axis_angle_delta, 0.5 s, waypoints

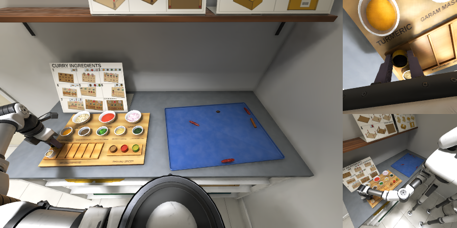R 541 569 45, -2 0 -100, -24 -97 1, 31. Base. Head 0 48. Camera 249 0 594, 67 0 -74, 0 -100 0

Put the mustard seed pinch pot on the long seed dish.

gripper: 4.3
base: 0.0 0.0 0.0
head: -0.1 0.0
